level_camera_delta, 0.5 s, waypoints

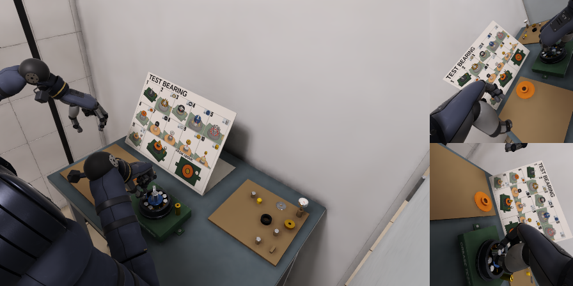R -168 644 572, 34 94 -3, 8 1 100, 3, tips 16 33 124, 16 58 126, 7 44 68, -10 41 61, -21 40 55. L -370 554 760, 0 100 0, -94 0 -34, 47, tips 15 -16 125, 24 -78 126, 7 -78 125, -10 -40 66, -21 -39 59. Base. Camera 1568, 4 62 79, 100 -6 0

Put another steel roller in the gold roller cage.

R500511503500500500497t500506498i501494498m500500501r500500500l501500501 L500500500500500500501t500500500i500501500m500500500r500500500l500500500 B500500500
